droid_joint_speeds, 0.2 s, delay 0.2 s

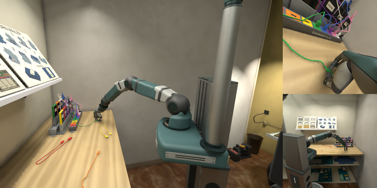R joints 34 71 55 16 -5, 695 -406 -2, -3 -5 -100, 87 -49 0, 1, tips 18 35 106, 18 58 108, 6 45 63. Torso joints 650. Base. Camera 140 686 501, 15 -97 -20, -99 -16 3

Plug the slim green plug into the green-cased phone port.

[0.00, 0.00, 0.00, 0.00, 0.00, 1.00, 0.000, 0.000, 0.000, 0.000, 0.000, 0.000, 0.000, 0.000, 0.000, 0.000, 0.000, 0.000, 0.00]
